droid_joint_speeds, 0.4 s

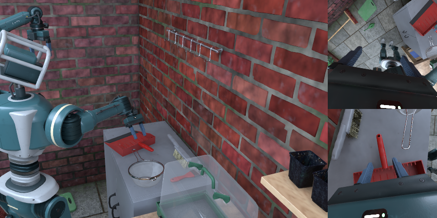R joints 90 14 -120 48 90 -100 -33, 553 -282 998, -26 -56 -79, -91 42 0, 55. L joints 165 26 -138 72 -31 110 -152, 386 229 1460, 0 0 -100, 0 -100 0, 110. Torso joints 501. Camera -785 -998 1844, 84 36 -41, 40 -91 3

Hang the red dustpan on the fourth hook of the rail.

[-0.08, 0.13, -0.05, 0.13, -0.05, 0.14, 0.06, 0.50, 0.00, 0.00, 0.00, 0.00, 0.00, 0.00, 0.00, 0.00, 0.001]
